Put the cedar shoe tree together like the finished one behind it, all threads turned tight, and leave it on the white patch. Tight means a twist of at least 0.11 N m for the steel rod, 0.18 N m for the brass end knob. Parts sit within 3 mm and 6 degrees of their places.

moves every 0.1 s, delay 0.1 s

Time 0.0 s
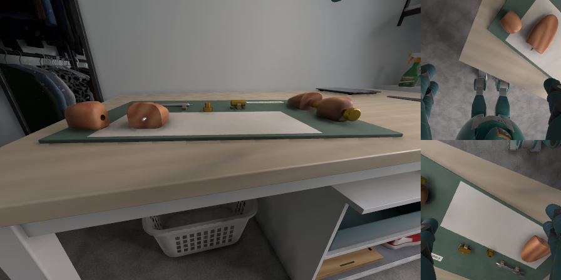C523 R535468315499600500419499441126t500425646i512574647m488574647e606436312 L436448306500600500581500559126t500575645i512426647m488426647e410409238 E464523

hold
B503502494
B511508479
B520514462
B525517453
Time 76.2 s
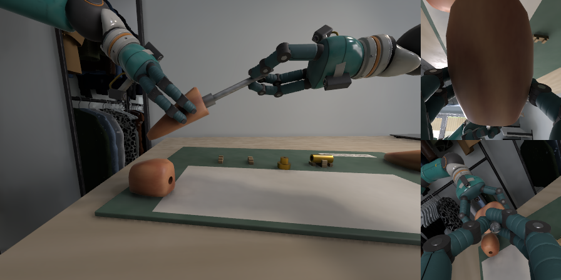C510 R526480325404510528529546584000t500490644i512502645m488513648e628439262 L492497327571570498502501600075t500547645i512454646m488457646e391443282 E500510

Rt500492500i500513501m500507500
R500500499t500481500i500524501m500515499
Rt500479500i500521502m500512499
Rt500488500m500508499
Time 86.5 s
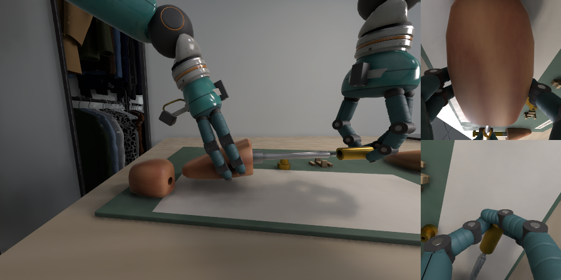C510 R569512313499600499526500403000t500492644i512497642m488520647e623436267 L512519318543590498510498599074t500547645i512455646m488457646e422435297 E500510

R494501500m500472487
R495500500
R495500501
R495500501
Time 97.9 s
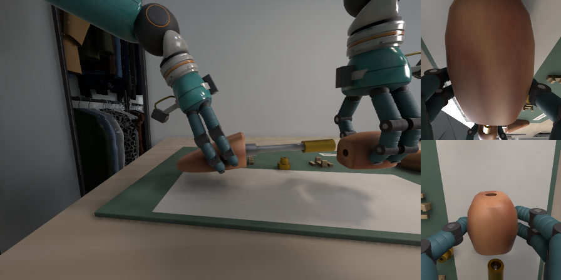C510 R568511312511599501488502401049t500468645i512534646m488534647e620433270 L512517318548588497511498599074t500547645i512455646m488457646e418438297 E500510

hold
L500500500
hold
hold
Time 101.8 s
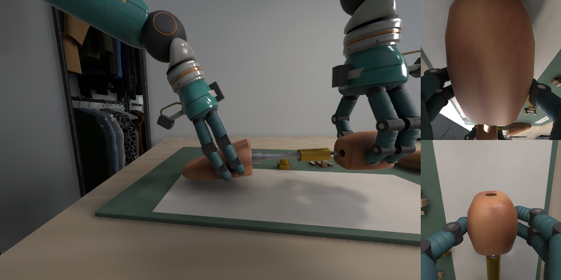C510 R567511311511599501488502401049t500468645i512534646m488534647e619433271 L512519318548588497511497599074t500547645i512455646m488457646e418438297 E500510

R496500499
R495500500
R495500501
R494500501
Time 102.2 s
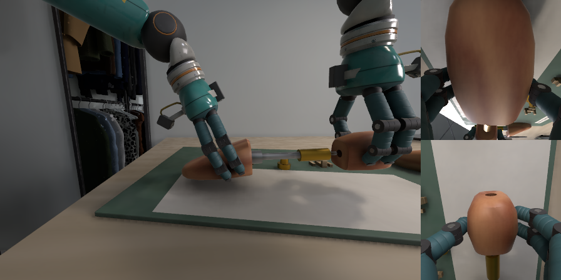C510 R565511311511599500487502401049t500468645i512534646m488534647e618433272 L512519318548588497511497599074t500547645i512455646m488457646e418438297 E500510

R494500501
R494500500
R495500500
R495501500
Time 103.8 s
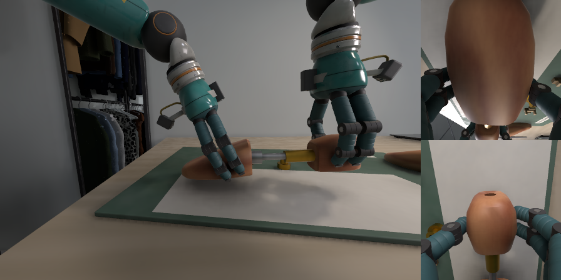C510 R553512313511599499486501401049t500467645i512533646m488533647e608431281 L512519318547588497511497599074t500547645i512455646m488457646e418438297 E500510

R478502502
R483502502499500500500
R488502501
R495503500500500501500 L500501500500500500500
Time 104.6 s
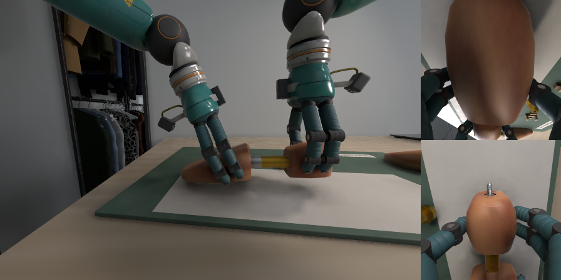C510 R546517314506600497486498401049t500467645i512533646m488533647e604433285 L512522318543590496511499599074t500547645i512455646m488457646e421439298 E500510

R500515500499500505500 L501509500499500503500
R500512500499500504500 L501507500499500503500
R500508499499500503500 L501505499499500502500
R499504500 L501502500
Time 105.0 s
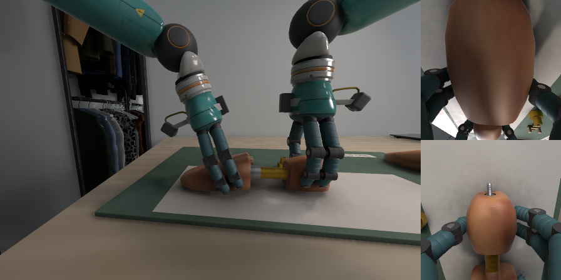C510 R546523314501600496486496401049t500467645i512533646m488533647e606437285 L512525318539592494512501599074t500547645i512455646m488457646e424439300 E500510

hold
hold
Rt500521495i500483496m500483496 L502500500500500500500t500463493i500528494m500529493
Rt500507499i500494499m500494499 Lt500487499i500510499m500510499
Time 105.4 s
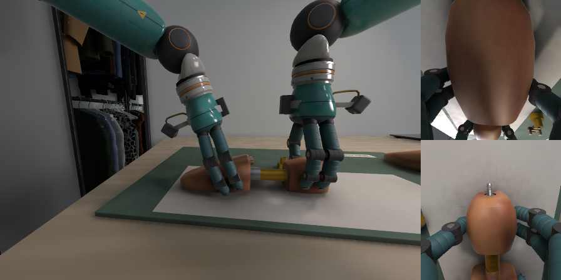C510 R546523314501600495486496401049t500467645i512533646m488533647e606437286 L512526318538592494512501599074t500547645i512455646m488457646e425440300 E500510

Rt500499500i500501500m500501500 Lt500501500i500499500m500499500
Rt500498500i500502500m500502500 L501500499t500502500i500498500m500498500
Rt500497500i500503500m500503500 Lt500503500i500498500m500498500
Rt500496500i500504500m500504500 Lt500504500i500497500m500497500
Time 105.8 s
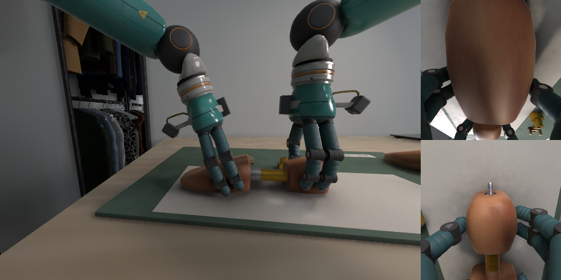C510 R545523314500600496486496401054t500464646i512536647m488535647e606437286 L512526318538592494512501599080t500550645i512452646m488454646e425439300 E500510

Rt500492500i500508500m500507500 Lt500510500i500490500m500489500
Rt500494500i500506500 Lt500508501i500492501
Rm500504500 Lt500505500m500492500
Ri500501500
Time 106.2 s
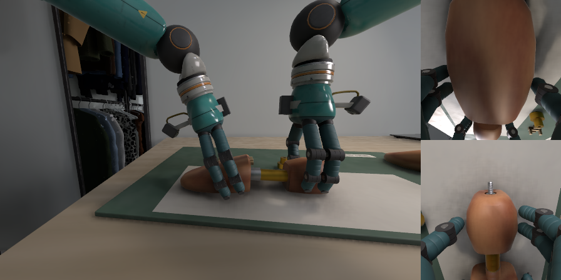C510 R545523314500600496486496401067t500458646i512542647m488541647e606437286 L512526318538592494512501599098t500559645i512443646m488444646e425440300 E500510

Lt500499500
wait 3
L500499500
R500499500
R500497500 L500498500
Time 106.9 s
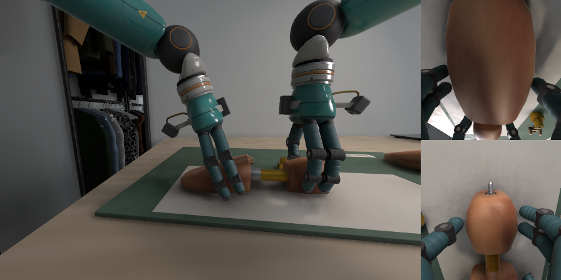C510 R545523314500600496486496401068t500457646i512542647m488542647e606437286 L512525318538592494512501599097t500558645i512443647m488444646e425439300 E500510

R501493500 L499494500
R501488499 L498488500
R503481499e502489493 L496481501
R505475500 L494475501
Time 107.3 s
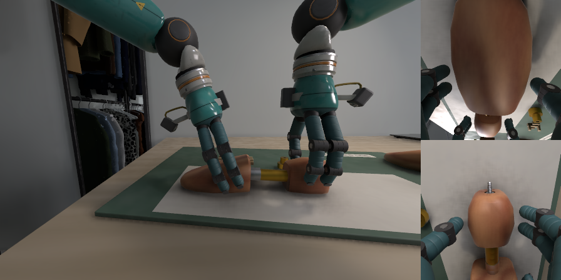C510 R546518314500600496486496401068t500457646i512542647m488542647e607435284 L511521318538592494512501599097t500558645i512443647m488444646e423437298 E500510

R508472500 L494473500
R509474499 L494474500
R509479500 L496479500
R507487500 L497486501
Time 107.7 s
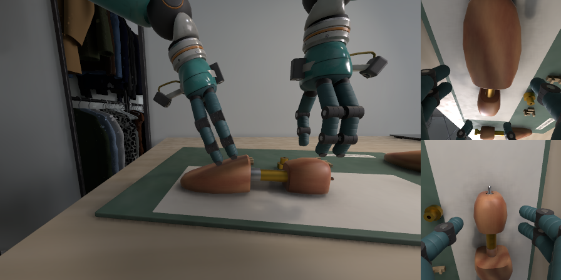C510 R550507314500600496486496401068t500457646i512542647m488542647e611431279 L509510318539592494511501599097t500558645i512443647m488443646e419433296 E500510

R504494500 L499492501
hold
hold
hold
R505493499502494503500t500505500i500495500m500495500 L503494502502504501500t500492500i500508500m500509500
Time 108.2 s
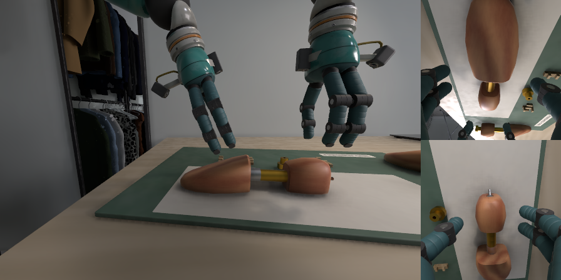C510 R551505314500600495486495401068t500457646i512542647m488542647e612431278 L508508318539592494512501599097t500558645i512443647m488443646e419432295 E500510

R511485498503486507500 L507487506505509503500t500488500i500512500m500513500
R520476496506476511500t500505500i500495500m500495500 L517482512509516505500i500512500m500513500
R528470494509469514500t500505500i500495500m500495500 L527480519511521506500t500493500i500512500m500513500
R533468492512466516500t500505500i500495500m500495500 L533483524511523506500t500496500i500512500m500513500
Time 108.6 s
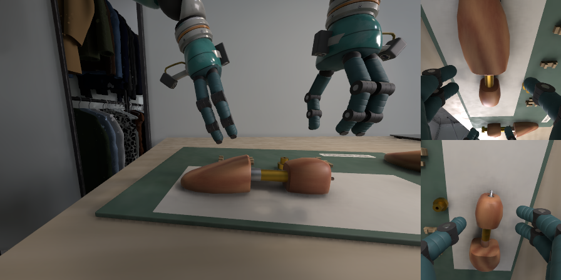C510 R556497312488599501513502401058t500462646i512538647m488537647e624434264 L513502322533594497529493595075t500547645i512454647m488455646e428430297 E500510

R535469490513465516500i500495500m500495500 L535488526510524507500t500496500i500512500m500512500
R536470489516465514500t500507498i500495499m500495499 L536494528510525507500t500494500i500512500m500511500e555506506
R537471489519465513500t500501500i500498500m500498500 L536499528510525507500t500492500i500505500m500505500
R538472487521466513500 L536504528509525508500t500488500i500505500m500505500
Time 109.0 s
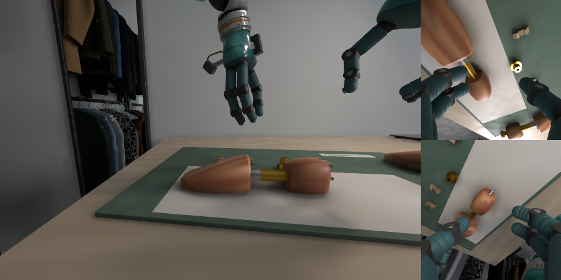C510 R571484308463593509556530423047t500468645i512532646m488532646e637442240 L528497334522597501563485576057t500542646i512467647m488469646e452433300 E500510

R539474487523468512500e511521455 L535511527508525508500t500489500i500504500
R538476487525469511500e508524461 L530521524508525508500t500491498i500510498m500509498
R535478488525472510500e504519469 L523529519507523507500t500498500i500502500m500501500
R527484490520479508500e501510478 L513526511505518506500t500492498i500506498m500505499
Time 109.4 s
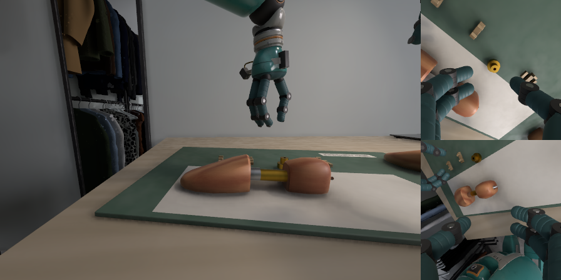C510 R587472302441579518574561472048t500467646i512532647m488532647e640451223 L542504344511599505588488546039t500530645i512474646m488475646e476446297 E500510

R519489493515485505500 L505520505504513504500t500500501i500497501m500497501
R509494497509492502500 L501510503503507502500
hold
R500500500
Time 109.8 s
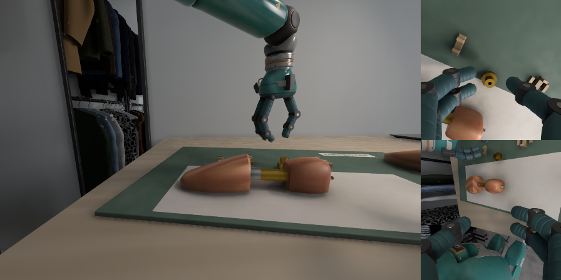C510 R594468299433571521572569498048t500467646i512532647m488532647e640453219 L544511346507599508595491530038t500529645i512473647m488473646e481450296 E500510

hold
L500500499
L501503497
L503507494
L506513491
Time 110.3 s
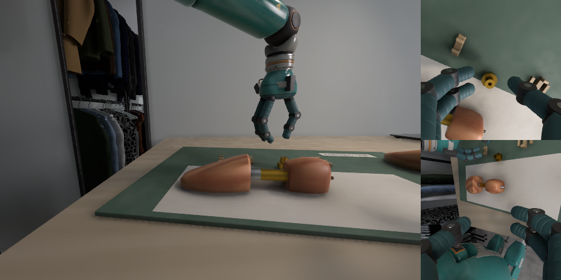C510 R594468299433571521573569498048t500467646i512532647m488532647e640453219 L545512345507599508595491530040t500529646i512472647m488473646e480450296 E500510

L508517489
L507521489
L505521492
L503517495
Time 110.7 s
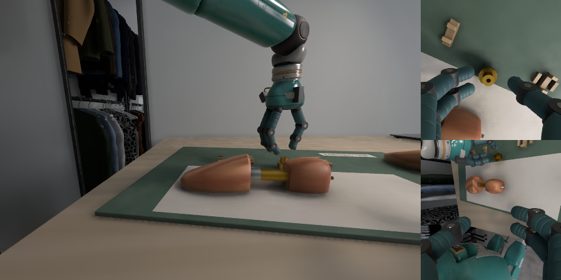C510 R594468299433571521573569497048t500467646i512532647m488532647e640453219 L547519341507599508595491531040t500529646i512472647m488473646e480452297 E500510

L502512497
L501506499
hold
hold
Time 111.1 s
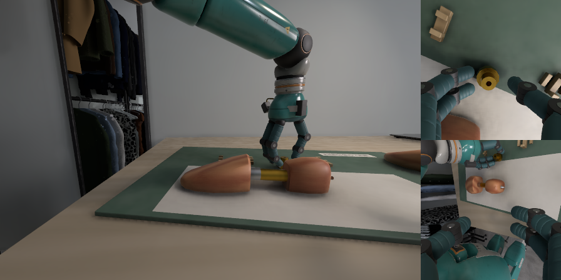C510 R594468299433571521573569497048t500467646i512532647m488532647e640453219 L548524340507599508595491530040t500529646i512472647m488473646e481454297 E500510

Lt500496500i500505500m500504500
Lt500495500
Lt500495500i500505500m500504500
Lt500495500i500505500m500504500
Lt500495500i500505500m500504500
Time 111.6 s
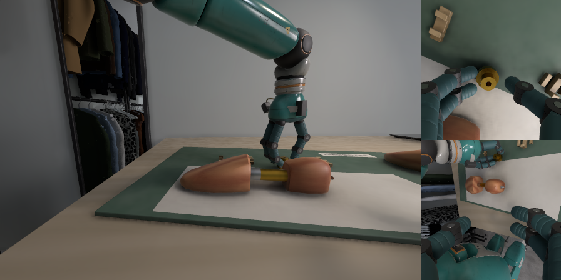C510 R594468299433571521573569497048t500467646i512532647m488532647e640453219 L548524340507599508595491530031t500525645i512477647m488476646e481454297 E500510

Lt500495500i500505500m500504500
Lt500495500i500506500m500504500
Lt500495500i500505500m500504500
Lt500495500i500506500m500504500
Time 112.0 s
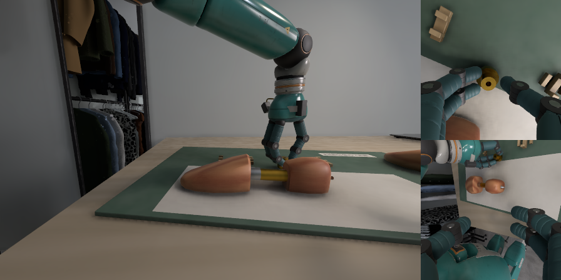C510 R594468299433571521573569497048t500467646i512532647m488532647e640453219 L548524340507599508595491530020t500519645i512482647m488481646e481454297 E500510

Lt500495500i500506499m500504500
Lt500495500i500506499m500504500
Lt500500499i500501499m500504500
Lt500498499i500502499m500501500
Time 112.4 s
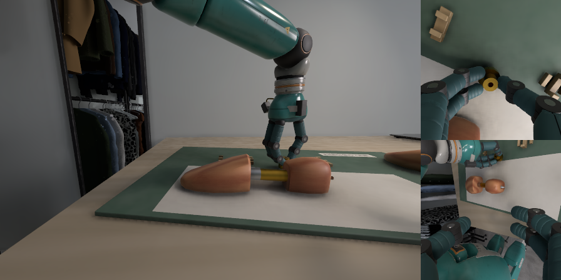C510 R594468299433571521573569497048t500467646i512532647m488532647e640453219 L548524340507599508595491530014t500516646i512485647m488483647e481454297 E500510

Lt500493497i500506497m500504498
Lt500487496i500510497m500508497
Lt500489496
Li500510497
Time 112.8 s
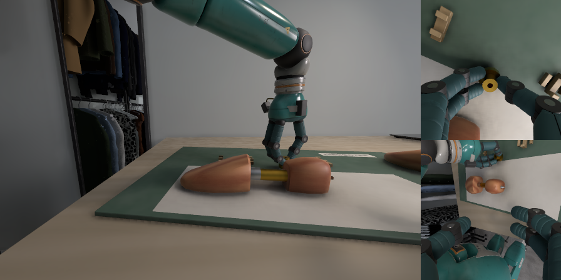C510 R594468299433571521573569497048t500467646i512532647m488532647e640453219 L548524340507599508595491530013t500514645i512485647m488484647e481454297 E500510

L500499500i500510496m500509496
L500497500
L500492500t500490496m500509497
L500487500
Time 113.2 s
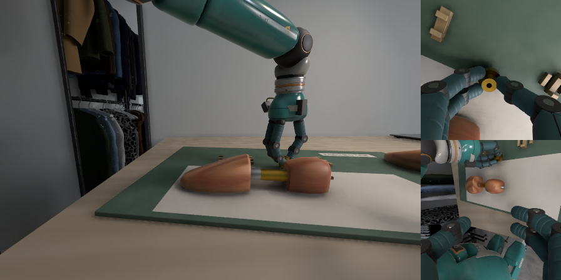C510 R594468299433571521573569497048t500467646i512532647m488532647e640453219 L548523340507599508595491530012t500513645i512485647m488483647e481453297 E500510

L500487500t500489496i500511496
L500488500
L499485499t500488495m500510496
L498481499t500488494i500513494m500512495
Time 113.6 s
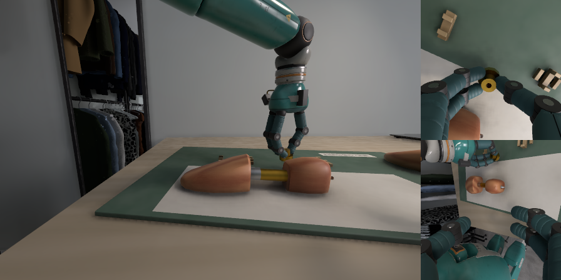C510 R594468299433571521573569497048t500467646i512532647m488532647e640453219 L548517340507599508595491530011t500512645i512485648m488483647e480450296 E500510

L497478498
L496478497
L494478495i500513495
L493478495499499499500
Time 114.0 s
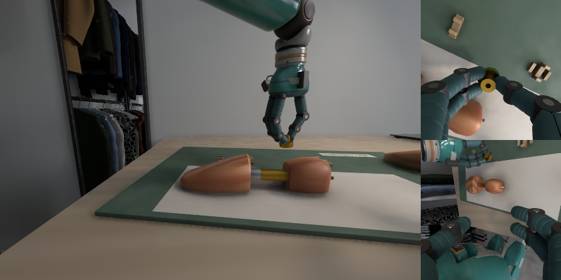C510 R594468299433571521573569497048t500467646i512532647m488532647e640453219 L547508339507599508595491531011t500512644i512485647m488483647e477444296 E500510

L492478495498496496500
L491479494497491493500
L490480494495484488500e465483506
L489481493492479484500e457486507
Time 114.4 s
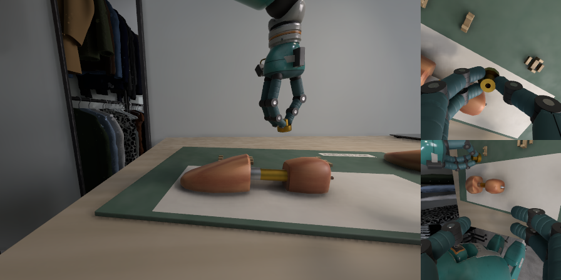C510 R594468299433571521573569497048t500467646i512532647m488532647e640453219 L543499336514599506590485540011t500512644i512485648m488483647e466437298 E500510

L487481493489477481500e453491508
L487482492487477481500
L487481492485478482500
R499500500499500501500 L487483492484478482500
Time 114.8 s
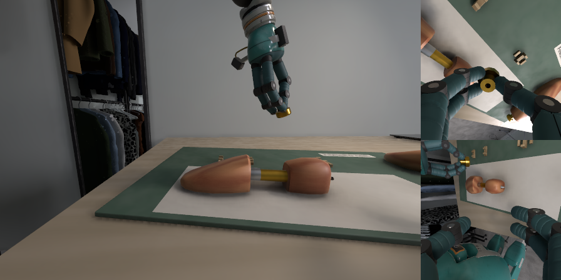C510 R594468299433571521573569497048t500467646i512532647m488532647e640453218 L539491333540592499565472571011t500512644i512485648m488483647e445435300 E500510

R493501502498502505500 L487483492482479483500
R485503505497504509500 L486484491480480483500
R474505507495507516500 L486485491479482484500
R465506509493509521500 L486485491478483484500
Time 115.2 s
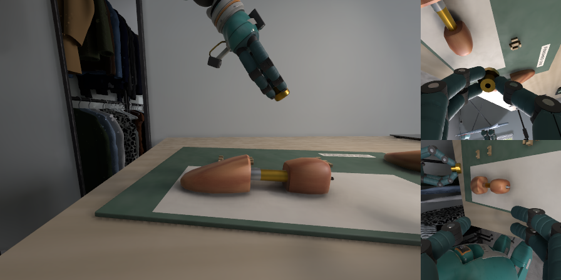C510 R589469301427565521565576492048t500467646i512532647m488532647e640453218 L533483329564577492532483593011t500512644i512485648m488483647e427438300 E500510

R460506511491509524500e501505501 L486485491477484485500
R458506512490508525500e501504507 L485486490476485485500
R457505512489506526500e501500510 L485486490474487485500
R457505511489505526500 L485486490473489485500
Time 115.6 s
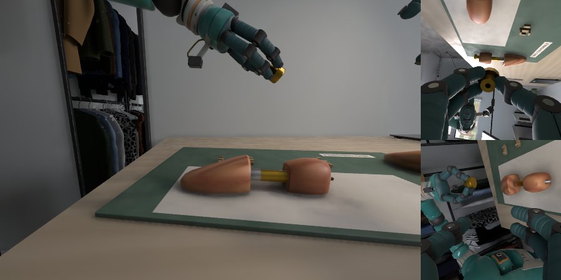C510 R571471306411538524532591475048t500467646i512532647m488532647e640454221 L528477325582556486508513599011t500512644i512485648m488483647e412445297 E500510

R457505511488504526500 L485487490473490486500
R457505511488502525500e496484533 L486489490475492488500
R458505511488501525500e493481543 L489492493479495490500
R460504511488500524500e490485549 L493495496485497493500
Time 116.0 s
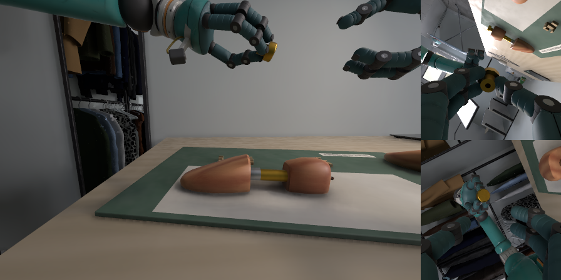C510 R552472311403506524496591458048t500467646i512532647m488532647e639448235 L522471321593532482500549587011t500512644i512485648m488483647e402453294 E500510

R470501509490500519500e490492541 L497497497
R480500506493500513500e492498529 L499499498498500499500
R490498503497500507500
hold
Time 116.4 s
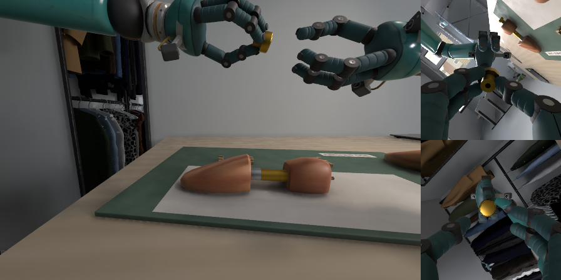C510 R540472315404485524474581447048t500467646i512532647m488532647e636446249 L520469320595526480501558581011t500512644i512485648m488483647e400455293 E500510

R500499500
hold
R500500500
R497499501500499501500
R493498503501498502500
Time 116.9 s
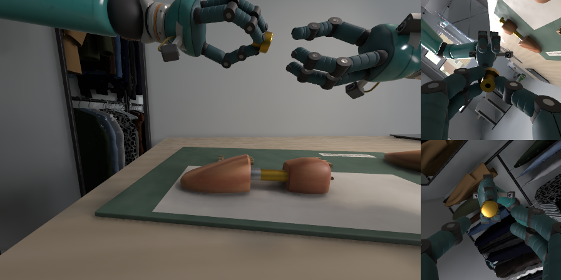C510 R539472315404484524473580447048t500467646i512532647m488532647e635446249 L520469320595526480501558582011t500512644i512485648m488483647e400455293 E500510

R488497505501496502500
R484496506501495503500
R481496505502494503500
R482496505502495503500
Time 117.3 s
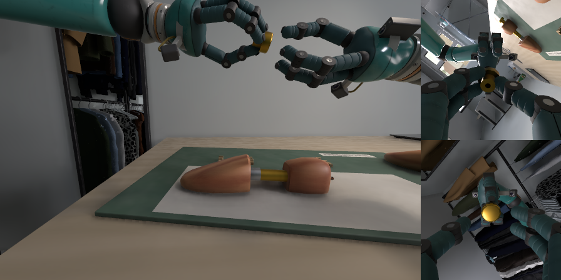C510 R534470317404480518474580447048t500467646i512532647m488532647e631445259 L520469320595526480501558582011t500512644i512485648m488483647e400455293 E500510

R486497503501496503500
R491498501501497502500
R495499501
hold
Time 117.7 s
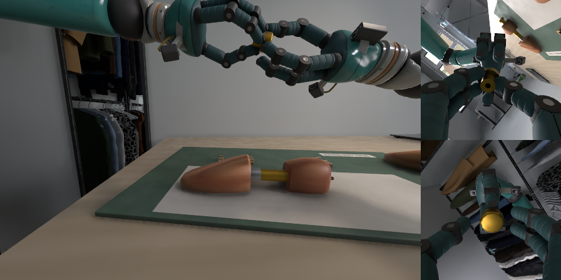C510 R528469318403477511474581447048t500467646i512532647m488532647e629446264 L520469320595526480501558582011t500512644i512485648m488483647e400455293 E500510

R500500500
hold
Rt500504500i500496500m500496500
Rt500505500i500495500m500495500
Rt500505500i500495500m500495500
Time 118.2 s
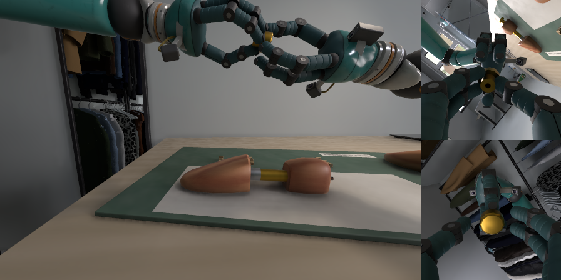C510 R528469318403477512474581447043t500469646i512530647m488529647e629446264 L520469320595526480501558582011t500512644i512485648m488483647e400455293 E500510

Rt500505500i500495500m500495500
Rt500506500i500495500m500495500
Ri500495500m500495500
Rt500505500i500495500m500495500
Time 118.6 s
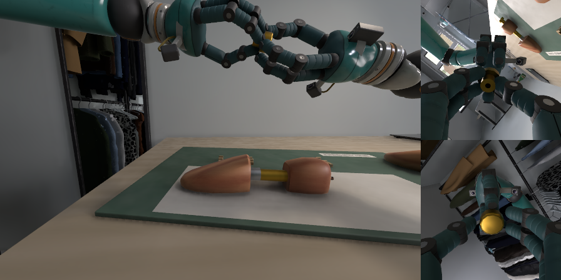C510 R528469318403477512474581447032t500475646i512524647m488525647e629446264 L520469320595526480501558582011t500512644i512485648m488483647e400455293 E500510

Rt500505500i500495500m500494500
Rt500505500i500495500m500494500
Rt500501500i500495500m500493499
Ri500495500m500492499 L501500500
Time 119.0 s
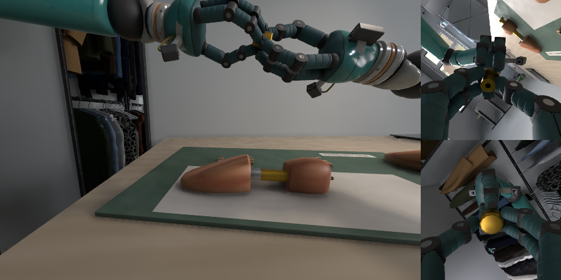C510 R528469318403477512475581447026t500478646i512518647m488523648e629446264 L520469320595526480501558581011t500512644i512485648m488483647e400455293 E500510

Ri500499500
Ri500501500m500492499
Rm500492499
hold
Rm500491498
Rm500490498
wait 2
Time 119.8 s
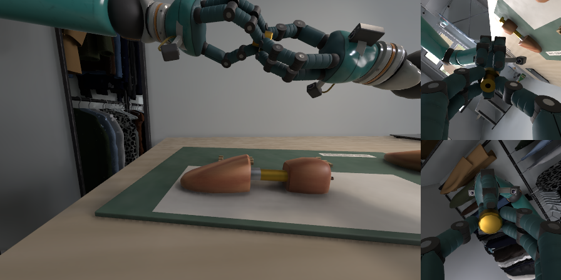C510 R528469318403477511475581447026t500477646i512519647m488522648e629446264 L520469320595526480501558581011t500512644i512485648m488483647e400455293 E500510

hold
Rm500490498
Rt500503499i500499499m500494498
Rt500511496i500492498m500488496
Rt500520492i500486495m500481493
Rt500525489i500482493m500476490
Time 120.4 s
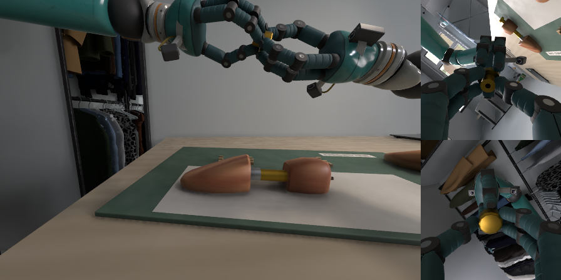C510 R528469318403477511475581447023t500479645i512517646m488521648e629446264 L520469320595526480501558581011t500512644i512485648m488483647e400455293 E500510

Rm500477491
Rm500480493
Ri500482493
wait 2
L500500500500500500500
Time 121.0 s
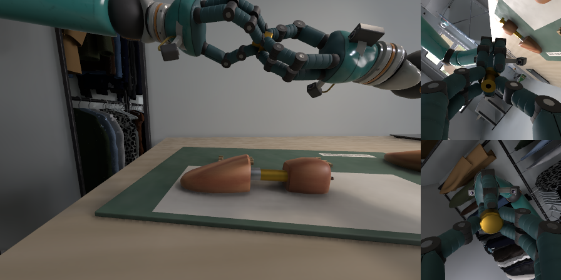C510 R528469318403477511475581447020t500480645i512517646m488518647e629446264 L520469320594526480501558581011t500512644i512485647m488483647e400455293 E500510

hold
Ri500482492
hold
Rm500481493 Lt500490496i500511495m500510496
L501501500501499499500t500499499i500503498m500503498
Lt500512501i500491499m500493499
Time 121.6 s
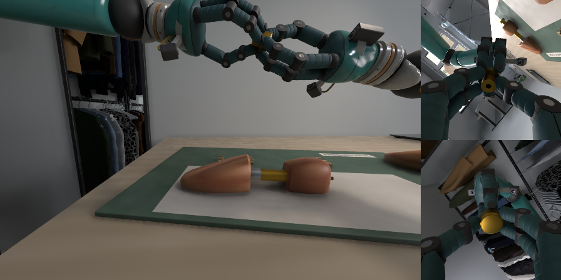C510 R528469318403477511475581447020t500480645i512517646m488519647e629446264 L520469320594526479502559581011t500512644i512485647m488483647e400455293 E500510

Ri500481492 Lt500517502i500486500m500488500
R500499500t500521491 Lt500518501i500485500m500487500
Ri500480491 Lt500510500i500486500m500492500
Rm500483494 Lt500504500i500492500
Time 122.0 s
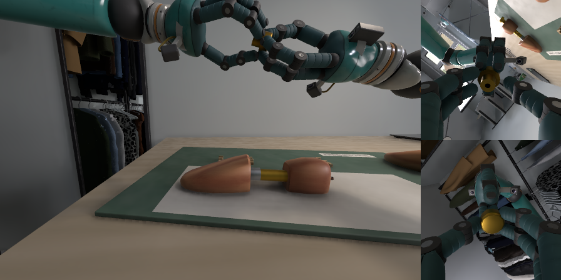C510 R528469318403477511474581447019t500481645i512518646m488517646e629446264 L520469320595525480502558581039t500529646i512473646m488473646e400455293 E500510

Li500499500m500499500
hold
Li500503500
L499500500
R501501500 L497499501
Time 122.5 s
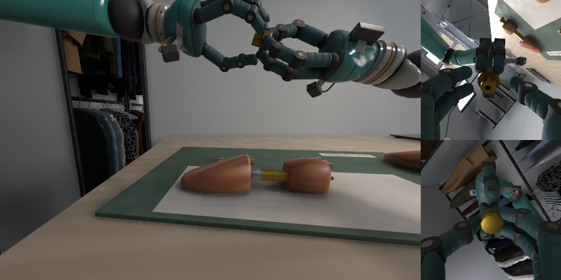C510 R528469318403477512474581447019t500481645i512517646m488517647e629446264 L520469320595525480501558581043t500531646i512470646m488471646e400455293 E500510

R503501500 L494498501
R506501499 L490497502
R508501499502501499500 L487497502501500502500
R508501499507501497500 L487499503504501506500
